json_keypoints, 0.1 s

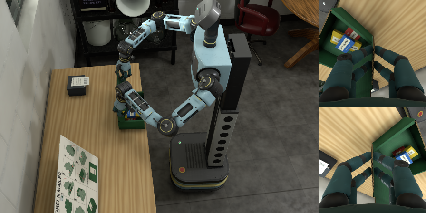R 528 -137 967, 14 10 -98, -77 64 -4, 0, tips 19 -7 130, 19 6 130, -19 7 131, -19 -6 130. L 527 137 967, 15 -9 -98, 72 69 4, 0, tips 18 7 130, 19 -6 130, -19 -7 130, -19 6 130. Base. Camera 358 1277 2395, -3 -64 -77, -100 3 1
{"right": {"points": [511.1, -149.2, 1085.5, 535.6, -143.1, 967.8, 520.3, -130.2, 967.0], "thumb": [18.8, -7.4, 130.5], "index": [18.6, 6.0, 130.1], "middle": [-18.6, 7.3, 130.7], "ring": [-18.6, -6.1, 130.4]}, "left": {"points": [508.8, 148.6, 1085.4, 533.7, 144.4, 967.7, 519.3, 130.5, 966.8], "thumb": [18.5, 7.4, 130.2], "index": [18.6, -5.6, 130.1], "middle": [-18.6, -7.1, 130.4], "ring": [-18.6, 6.1, 130.3]}, "base": [0.0, 0.0, 0.000]}

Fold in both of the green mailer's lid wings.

{"right": {"points": [485.8, -128.9, 1081.7, 516.3, -131.1, 965.2, 508.4, -112.4, 964.6], "thumb": [18.8, 8.1, 121.9], "index": [18.6, -14.0, 118.2], "middle": [-18.6, -15.7, 116.9], "ring": [-18.6, 15.9, 117.2]}, "left": {"points": [485.4, 127.7, 1082.0, 515.8, 131.0, 965.5, 508.9, 112.3, 964.9], "thumb": [18.4, -8.4, 121.6], "index": [18.6, 15.4, 116.9], "middle": [-18.6, 17.1, 115.7], "ring": [-18.6, -16.0, 117.4]}, "base": [0.0, -0.2, 0.000]}
